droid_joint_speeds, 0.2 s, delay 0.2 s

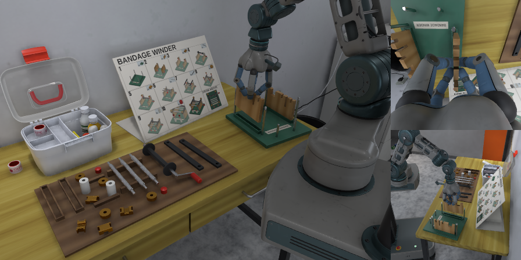R joints 94 -66 22 109 0 45 -43, 397 -344 149, 6 -3 -100, 96 27 5, 16, tips 0 -16 157, 18 0 157, 0 18 157, -17 0 157. Torso joints 581. Base. Camera 32 637 624, 44 -73 -52, -86 -52 0

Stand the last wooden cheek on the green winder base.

[0.01, 0.00, 0.01, 0.02, 0.00, -0.03, 0.00, 1.00, 0.000, 0.000, 0.000, 0.000, 0.000, 0.000, 0.000, 0.000, 0.000, 0.000, 0.000, 0.000, 0.000, 0.000, 0.000, 0.00]
